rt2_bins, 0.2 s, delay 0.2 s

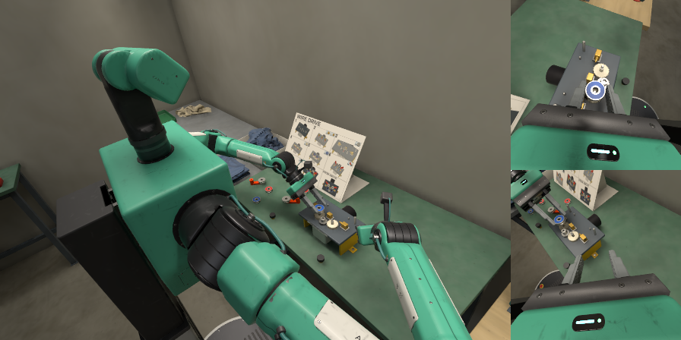R 493 -224 197, 41 62 -66, 83 -56 0, 50. L 501 0 136, 13 -72 -68, -99 -17 0, 38. Base. Camera -4 -575 851, 37 74 -56, 82 -54 -18

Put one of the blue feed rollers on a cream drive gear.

0 128 128 128 128 128 128 139 128 128 123 128 128 128 188 128 128 128
